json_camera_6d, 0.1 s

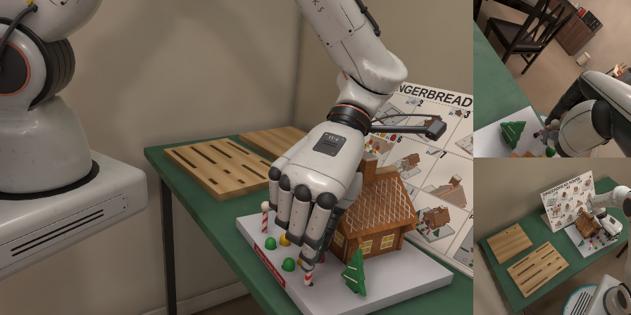R 109 144 529, -15 94 32, -59 17 -79, 0, tips 21 51 176, 23 77 178, 9 64 89, -14 60 80, -31 60 72. Base. Camera 1181, 3 -93 -37
{"arm": {"position": [0.109, 0.144, 0.529], "rotation": [0.792, 0.303, -0.531, -0.593, 0.172, -0.787], "gripper": 0.000, "thumb": [0.021, 0.051, 0.176], "index": [0.023, 0.077, 0.178], "middle": [0.009, 0.064, 0.089], "ring": [-0.014, 0.060, 0.080], "little": [-0.031, 0.060, 0.072]}, "base": [0.000, 0.000, 0.000]}

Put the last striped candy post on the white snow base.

{"arm": {"position": [0.110, 0.143, 0.530], "rotation": [0.792, 0.303, -0.531, -0.593, 0.174, -0.786], "gripper": 0.000, "thumb": [0.023, 0.062, 0.173], "index": [0.025, 0.065, 0.174], "middle": [0.009, 0.064, 0.089], "ring": [-0.015, 0.060, 0.080], "little": [-0.030, 0.060, 0.072]}, "base": [0.000, 0.000, 0.000]}
